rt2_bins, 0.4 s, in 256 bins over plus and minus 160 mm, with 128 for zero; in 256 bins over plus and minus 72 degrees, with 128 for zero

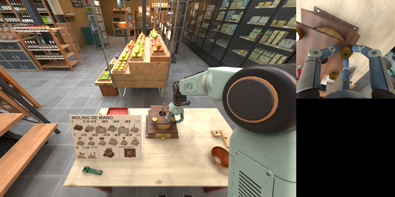R 465 42 177, 0 0 -100, -99 12 0, 39, tips 0 -27 146, 24 14 147, -23 14 147. Base. Head 0 41. Camera 59 210 717, 75 0 -66, 0 -100 0

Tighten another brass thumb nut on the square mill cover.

0 128 128 128 128 128 127 206 128 133 129 123 125 128 133 125 129 128 128 128 128 128
